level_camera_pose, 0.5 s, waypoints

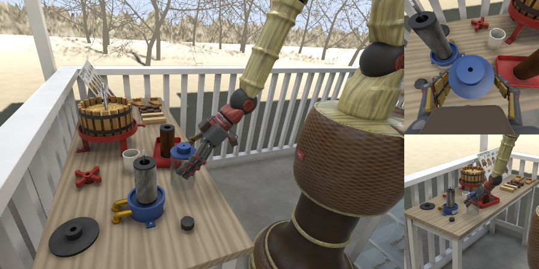R -41 407 585, -64 75 -14, -20 1 98, 98. Camera 492, 3 45 89, 100 -6 0
R490602396436575486480501598098

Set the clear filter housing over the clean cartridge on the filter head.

R490602396436575486480501598074
